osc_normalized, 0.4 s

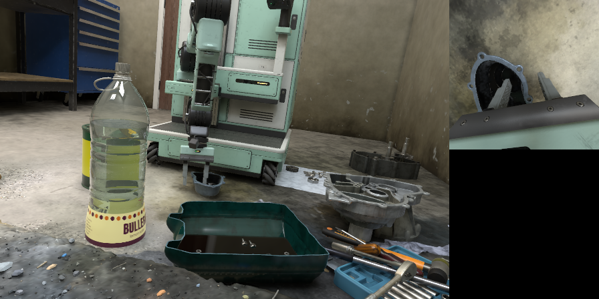R 502 16 40, 16 7 -98, 39 -92 0, 56. Camera 1475 327 390, -95 -22 -22, -24 96 11

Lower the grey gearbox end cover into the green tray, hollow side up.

[0.003, -0.002, -0.005, 0.000, 0.002, -0.014, 0.71]
